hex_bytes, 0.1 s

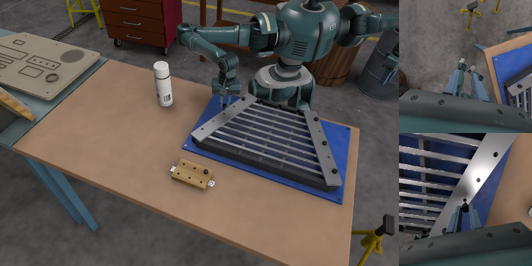R 105 813 872, 0 100 0, -100 0 2, 17. L 770 728 926, 0 100 0, -84 0 -54, 28. Base. Camera 936, 0 75 66, 100 0 0

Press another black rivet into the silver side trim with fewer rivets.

800800800800800800FF0800800800800800800BEA800800800
